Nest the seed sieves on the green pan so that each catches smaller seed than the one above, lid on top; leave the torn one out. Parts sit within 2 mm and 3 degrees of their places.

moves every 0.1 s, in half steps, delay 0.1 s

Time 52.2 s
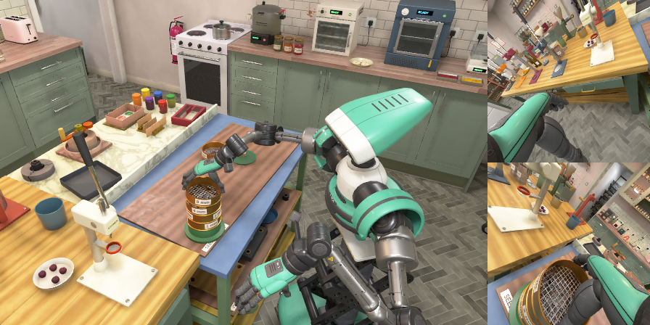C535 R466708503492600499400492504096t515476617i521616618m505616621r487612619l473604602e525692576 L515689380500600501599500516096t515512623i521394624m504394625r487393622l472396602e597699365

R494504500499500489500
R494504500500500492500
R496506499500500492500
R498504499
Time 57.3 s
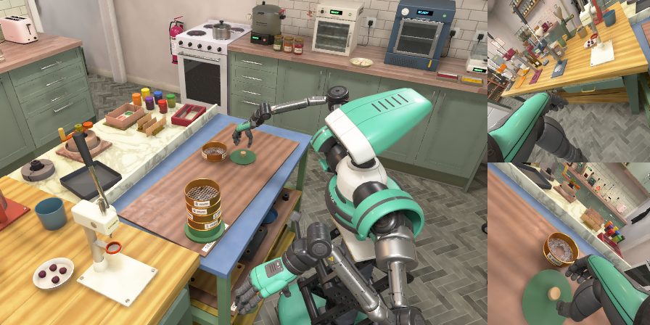C535 R502738630500600500408500540048t515515624i521578625m504579625r487579622l473581609e607669615 L515689380500600501599500516096t515512623i521394624m504394625r487393622l472396602e597700365

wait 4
R499500498
hold
hold
hold
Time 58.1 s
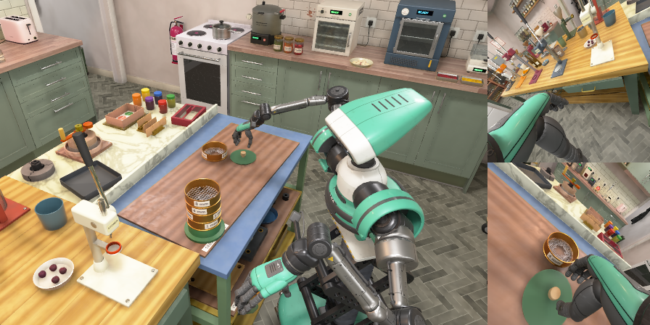C535 R502738630500600500408500540048t515515624i521578625m504579625r487579622l473581609e606669615 L515689380500600501599500516096t515512623i521394624m504394625r487393622l472396602e597700365

R501524496
R502546492
R502554492
R501548496
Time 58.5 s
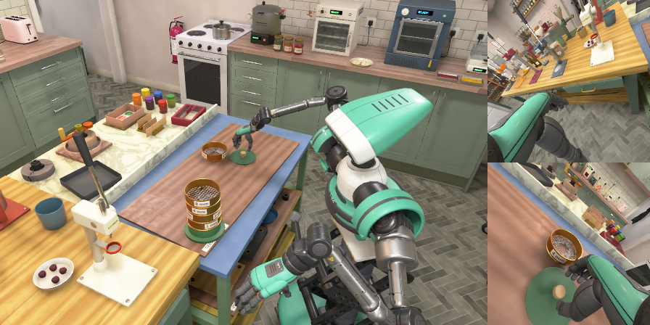C535 R502744629500600500408500540048t515515624i521578625m504579625r487579622l473581609e605669615 L515689380500600501599500516096t515512623i521394624m504394625r487393622l472396602e597700365

R500536500
R500522500
R500510500
hold
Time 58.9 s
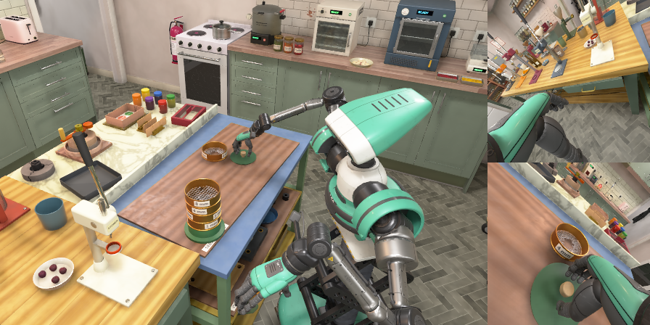C535 R502751628500600500408500540048t515515624i521578625m504579625r487579622l473581609e603670616 L515689380500600501599500516096t515512623i521394624m504394625r487393622l472396602e597700365

R500500500
hold
Rt500503500i500497500m500497500r500497500l500497500
Rt500505500i500495500m500495500r500495500l500495500
Ri500495500m500495500r500495500l500495500
Rt500504500i500495500m500495500r500495500l500495500
